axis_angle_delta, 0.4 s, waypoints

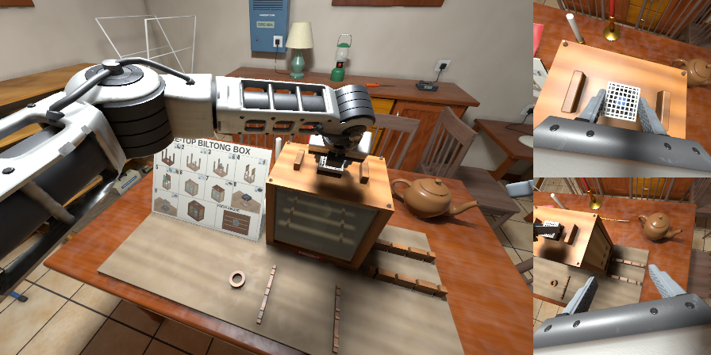R 358 -399 406, 57 9 -82, 17 -99 0, 90. L 539 -138 315, 56 -16 -81, -27 -96 0, 56. Base. Camera 123 5 609, 76 3 -65, 5 -100 0

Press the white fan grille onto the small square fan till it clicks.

right position: 0.1 -0.1 -0.1; rotation: 0.33 0.94 0.03 0.1
left position: 0.0 0.0 -0.5; rotation: 0.36 0.93 -0.02 1.0; gripper: 4.6
base: 0.0 0.0 0.0
